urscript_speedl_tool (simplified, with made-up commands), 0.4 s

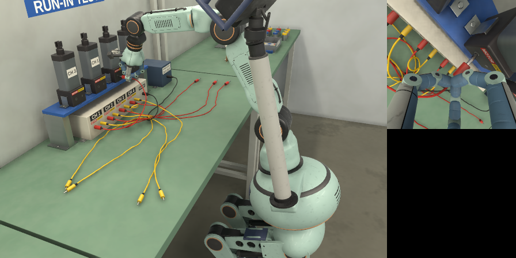R -279 471 1317, -26 93 25, 15 -21 97, 0, tips 0 -6 133, 9 3 127, -1 9 134. Base. Camera 631, -1 48 88, 100 3 0

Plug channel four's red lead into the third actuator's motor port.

speedl(in_tool([0.039, 0.010, 0.014, -0.10, 0.30, 0.04]), a=5)
rq_move(255)
set_thumb([0.000, 0.004, -0.004])
set_index([-0.005, -0.003, -0.004])
set_middle([0.006, -0.003, -0.006])
set_base([0.000, 0.000, 0.000])
